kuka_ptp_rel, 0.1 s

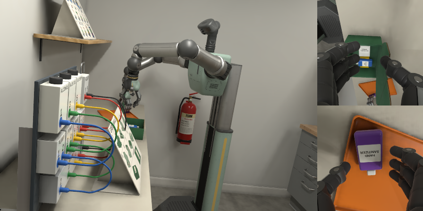R joints 93 62 -123 81 -60 6 -15, 511 -494 895, 1 1 -100, -58 81 0, 65, tips 0 -43 145, 23 40 147, 0 40 147, -23 40 147. L joints 110 36 -113 90 -72 24 -48, 578 189 1096, -4 -18 -98, 97 -22 0, 34, tips 0 26 145, 23 -25 146, 0 -25 146, -23 -25 147. Torso joints 833. Base. Camera 849 1787 1451, -26 -94 -21, -96 24 13

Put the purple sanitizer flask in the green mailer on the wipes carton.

R: PTP_REL {A1 -1.14, A2 -0.44, A3 -0.01, A4 -0.78, A5 1.02, A6 0.03, A7 -0.12}
R: GRIP(56.3)
R: SET_thumb({thumb_x 0.0, thumb_y 1.9, thumb_z 0.0})
R: SET_index({index_x 0.0, index_y -1.3, index_z 0.0})
R: SET_middle({middle_x 0.0, middle_y -1.3, middle_z 0.0})
R: SET_ring({ring_x 0.0, ring_y -1.5, ring_z 0.0})
L: GRIP(33.9)
